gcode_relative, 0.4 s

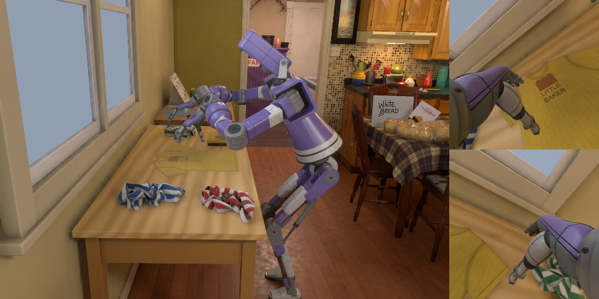R 624 -242 945, 19 9 -98, 97 -15 18, 96, tips 15 -12 123, 21 106 124, 4 106 125, -13 107 122. L 538 62 930, 0 0 -100, -100 0 0, 96, tips 15 12 123, 21 -106 124, 4 -106 125, -12 -107 122. Base. Camera 407 1866 1450, -2 -95 -30, -100 1 2

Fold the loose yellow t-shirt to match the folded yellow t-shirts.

T1 G91 G1 X-2.3 Y56.1 Z14.8 A-3.7 B7.0 C17.3 S96.0
